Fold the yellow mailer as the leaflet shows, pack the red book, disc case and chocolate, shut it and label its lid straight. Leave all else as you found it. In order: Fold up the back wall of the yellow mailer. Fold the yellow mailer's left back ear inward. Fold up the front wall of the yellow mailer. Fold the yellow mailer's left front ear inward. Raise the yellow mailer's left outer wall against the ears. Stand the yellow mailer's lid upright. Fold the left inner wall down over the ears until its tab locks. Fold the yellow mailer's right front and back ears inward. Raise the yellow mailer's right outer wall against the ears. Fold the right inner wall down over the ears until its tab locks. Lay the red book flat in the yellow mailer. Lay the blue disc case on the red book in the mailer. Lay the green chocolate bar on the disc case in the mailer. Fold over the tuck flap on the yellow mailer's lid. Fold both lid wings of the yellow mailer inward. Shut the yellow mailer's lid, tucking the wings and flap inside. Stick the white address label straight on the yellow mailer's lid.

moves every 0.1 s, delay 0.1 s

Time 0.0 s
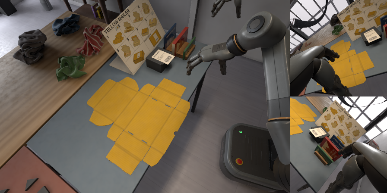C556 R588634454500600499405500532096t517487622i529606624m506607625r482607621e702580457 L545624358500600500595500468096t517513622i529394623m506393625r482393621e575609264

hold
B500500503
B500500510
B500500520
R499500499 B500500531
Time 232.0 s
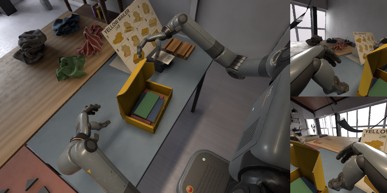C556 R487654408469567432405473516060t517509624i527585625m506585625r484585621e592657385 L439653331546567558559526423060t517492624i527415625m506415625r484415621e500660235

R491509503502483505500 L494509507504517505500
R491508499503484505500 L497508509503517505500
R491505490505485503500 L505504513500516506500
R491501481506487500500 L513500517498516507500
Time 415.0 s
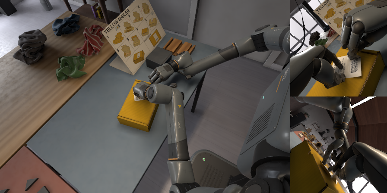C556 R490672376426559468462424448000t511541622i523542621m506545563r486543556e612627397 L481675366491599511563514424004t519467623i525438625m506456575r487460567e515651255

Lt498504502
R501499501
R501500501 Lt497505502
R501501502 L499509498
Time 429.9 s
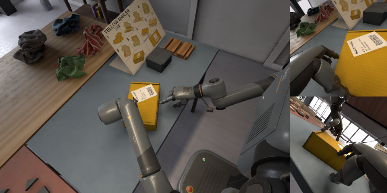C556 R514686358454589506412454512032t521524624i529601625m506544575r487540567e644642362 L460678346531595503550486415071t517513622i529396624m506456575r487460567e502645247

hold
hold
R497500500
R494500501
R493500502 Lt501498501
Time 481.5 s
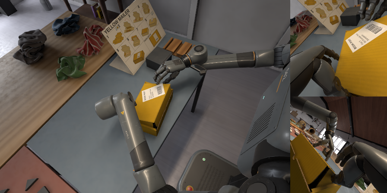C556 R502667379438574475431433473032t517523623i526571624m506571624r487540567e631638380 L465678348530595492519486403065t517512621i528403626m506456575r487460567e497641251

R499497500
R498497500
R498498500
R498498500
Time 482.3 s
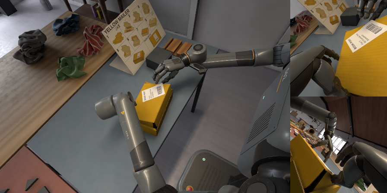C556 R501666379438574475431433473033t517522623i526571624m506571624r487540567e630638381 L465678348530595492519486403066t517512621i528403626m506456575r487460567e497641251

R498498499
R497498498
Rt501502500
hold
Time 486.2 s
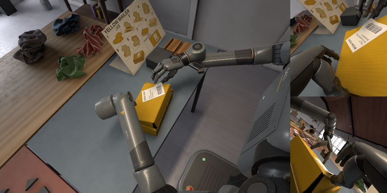C556 R500664378438575475431433473035t517520624i526571624m506571624r487540567e629637383 L465678348530595492519486403065t517512621i528403626m506456575r487460567e497641251

R495499496t502508499
R495501495t502504500 Lt500496501
R495502495t502500501
R496503495t501498501
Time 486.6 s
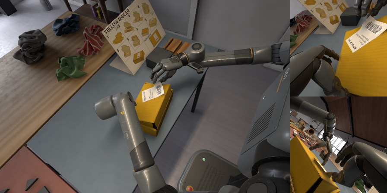C556 R498662377438574475431433473026t517529622i526571624m506571624r487540567e628637383 L465678348530595492519486403065t517512621i528403626m506456575r487460567e497641251

R496503495t501495501
Rt500493502
Rt500492502
Rt500491502
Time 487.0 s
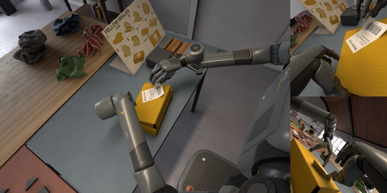C556 R497662376438574475431433473025t518529622i526571624m506571624r487540567e627637383 L465678348530595492518486403065t517512622i528404626m506456575r487460567e497641251

Rt500492501
Rt500492501
Rt500493501
hold
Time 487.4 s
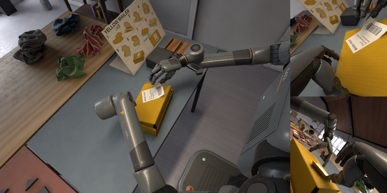C556 R497662376438574475431433473032t517523623i526571624m506571624r487540567e627637383 L465678348530595492518486403065t517512622i528404626m506456575r487460567e497641251

hold
hold
Rt500502500
Rt500504499
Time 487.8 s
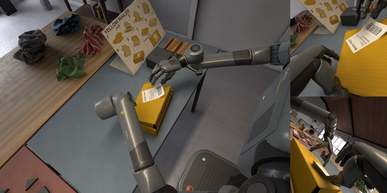C556 R497663375438574475431433473037t517518624i526571624m506571624r487540567e627637383 L465678348530595492518486403065t517512622i528404626m506456575r487460567e497641251

hold
hold
hold
hold
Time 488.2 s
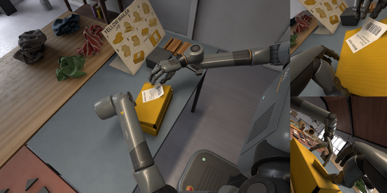C556 R497663375438574475431433473033t517522623i526571624m506571624r487540567e627637383 L465678348530595492518486403065t517512622i528404626m506456575r487460567e497641251

Lt499496500
hold
hold
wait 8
Lt498496501
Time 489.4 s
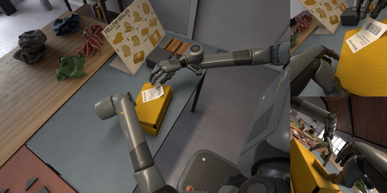C556 R497663375438574475431433473033t517522623i526571624m506571624r487540567e627637383 L465678348530595492518486403065t517512621i528404626m506456575r487460567e497641250

hold
hold
hold
hold
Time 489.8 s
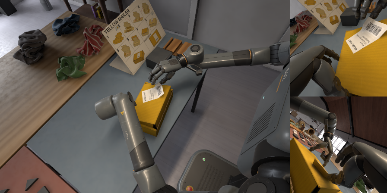C556 R497663376438574475431433473033t517522623i526571624m506571624r487540567e627637383 L465678348530595492518486403065t517512621i528404626m506456575r487460567e497641251

hold
hold
hold
hold
Li499506501
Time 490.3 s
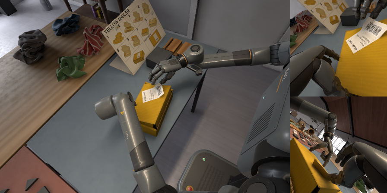C556 R497663376438574475431433473033t517522623i526571624m506571624r487540567e627637383 L465678348530595492519486403065t517512621i528404626m506456575r487460567e497641251

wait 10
Lt499496500
hold
Lt499496501
hold
hold
hold
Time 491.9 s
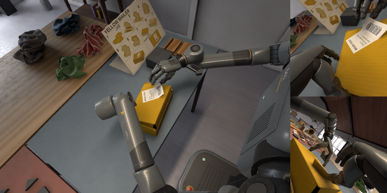C556 R497663376438574475431433473033t517522623i526571624m506571624r487540567e627637383 L465678348530595492519486403066t517513621i528404626m506456575r487460567e497641251

hold
hold
hold
hold
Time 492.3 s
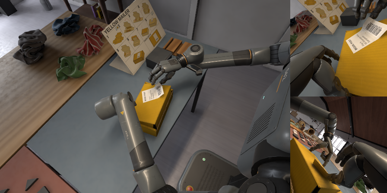C556 R497663376438574475431433473033t517522623i526571624m506571624r487540567e627637383 L465678348530595492518486403065t517512622i528404626m506456575r487460567e497641251

hold
hold
hold
hold
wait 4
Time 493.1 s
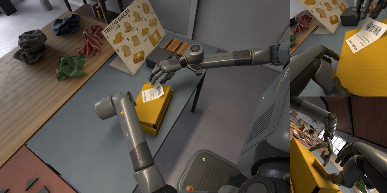C556 R497663376438574475431433473033t517522623i526571624m506571624r487540567e627637383 L465678348530595492518486403065t517512622i528404626m506456575r487460567e497641251

hold
hold
Lt500496500
hold
Lt500496501
Lt499496501
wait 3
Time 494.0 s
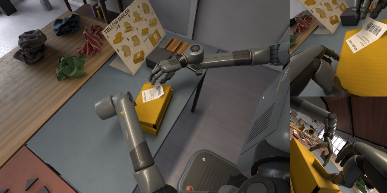C556 R497663376438574475431433473033t517522623i526571624m506571624r487540567e627637383 L465678348530595492518486403065t517512621i528404626m506456575r487460567e497641251

hold
hold
hold
hold
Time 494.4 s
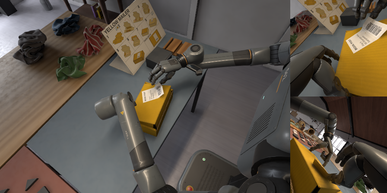C556 R497663376438574475431433473033t517522623i526571624m506571624r487540567e627637383 L465678348530595492518486403065t517512621i528404626m506456575r487460567e497641251

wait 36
Lt498496500
hold
hold
hold
Lt499496501
hold
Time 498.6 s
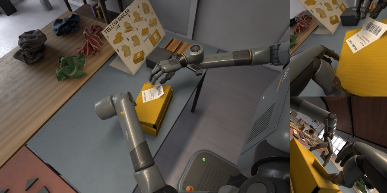C556 R497663376438574475431433473033t517522623i526571624m506571624r487540567e627637383 L465678348530595492519486403065t517512621i528404626m506456575r487460567e497641250

hold
hold
hold
hold
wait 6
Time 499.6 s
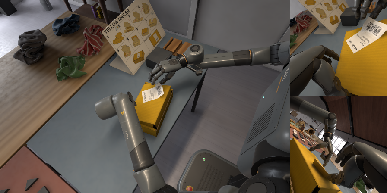C556 R497663376438574475431433473033t517522623i526571624m506571624r487540567e627637383 L465678348530595492519486403065t517512621i528404626m506456575r487460567e497641251

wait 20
Lt500496501
hold
R499501500501501499500
R499501499501502498500
R499500497501502497500
R499501497501502497500
